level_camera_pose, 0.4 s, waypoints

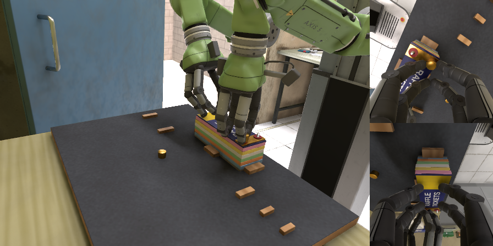R 81 236 578, 29 86 -42, 83 0 56, 24, tips 18 -20 147, 18 20 147, -18 20 147, -18 -20 147. L 110 242 479, 0 100 0, -49 0 -87, 14, tips 18 15 147, 18 -16 147, -18 -9 147, -18 6 147. Base. Camera 1235, 2 43 90, 100 -6 0
R520559394529586458583500556024t500500500i500500500m500500500r500500500 L528560370500600500451500413014t500500500i500500500m500500500r500500500 B500500500

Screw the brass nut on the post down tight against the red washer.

R520561395529586458583500556031t500499500i500506501 L528561370500600500448500414000t500481491i500528486m500527484r500473483
